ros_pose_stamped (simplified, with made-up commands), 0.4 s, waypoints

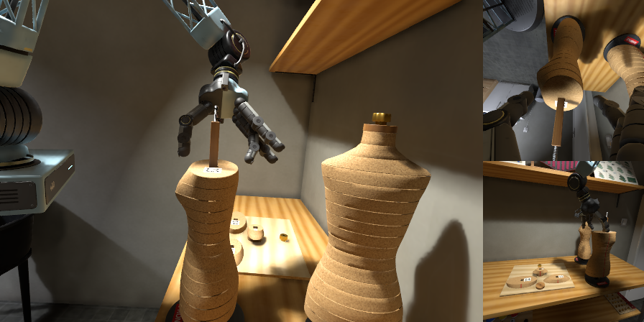R 503 -221 372, -23 -51 -83, 94 -35 -5, 113, tips 0 -69 176, 30 123 159, 0 67 178, -30 122 159. Camera 329 -735 449, 40 90 -17, 92 -40 7
pose: {position: {x: 0.5028, y: -0.2214, z: 0.3718}, orientation: {x: 0.780, y: 0.552, z: -0.254, w: 0.147}}
gripper: {position: 0.1130}
thumb: {thumb_x: 0.0000, thumb_y: -0.0690, thumb_z: 0.1763}
index: {index_x: 0.0303, index_y: 0.1228, index_z: 0.1588}
middle: {middle_x: 0.0000, middle_y: 0.0673, middle_z: 0.1782}
ring: {ring_x: -0.0303, ring_y: 0.1224, ring_z: 0.1591}

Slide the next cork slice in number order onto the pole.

pose: {position: {x: 0.5442, y: -0.1335, z: 0.3646}, orientation: {x: 0.799, y: 0.556, z: -0.204, w: 0.108}}
gripper: {position: 0.1049}
thumb: {thumb_x: 0.0000, thumb_y: -0.0664, thumb_z: 0.1763}
index: {index_x: 0.0303, index_y: 0.1252, index_z: 0.1571}
middle: {middle_x: 0.0000, middle_y: 0.0624, middle_z: 0.1782}
ring: {ring_x: -0.0303, ring_y: 0.1244, ring_z: 0.1574}
